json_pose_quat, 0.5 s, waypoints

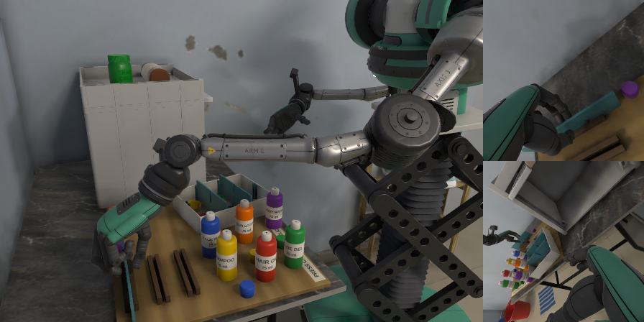R 305 -161 834, -4 98 -20, 93 -3 -37, 96, tips 15 -12 123, 21 106 124, 4 106 125, -13 107 122, -28 104 102. L 677 354 758, 0 0 -100, -96 -29 0, 16, tips 15 -32 124, 23 -62 126, 7 -62 125, -10 -40 66, -21 -40 59. Base. Camera 528 879 1146, -8 -93 -37, -100 8 1
{"right": {"position": [0.305, -0.161, 0.834], "rotation": [0.533, -0.631, -0.447, -0.343], "gripper": 0.096, "thumb": [0.015, -0.012, 0.123], "index": [0.021, 0.106, 0.124], "middle": [0.004, 0.106, 0.125], "ring": [-0.013, 0.107, 0.122], "little": [-0.028, 0.104, 0.102]}, "left": {"position": [0.677, 0.354, 0.758], "rotation": [0.001, 0.802, -0.597, 0.003], "gripper": 0.016, "thumb": [0.015, -0.032, 0.124], "index": [0.023, -0.062, 0.126], "middle": [0.007, -0.062, 0.125], "ring": [-0.010, -0.040, 0.066], "little": [-0.021, -0.040, 0.059]}, "base": [0.000, 0.000, 0.000]}

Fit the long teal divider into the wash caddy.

{"left": {"rotation": [-0.001, 0.802, -0.597, -0.001], "gripper": 0.005, "thumb": [0.015, -0.036, 0.124], "index": [0.023, -0.056, 0.125], "middle": [0.007, -0.055, 0.125]}}
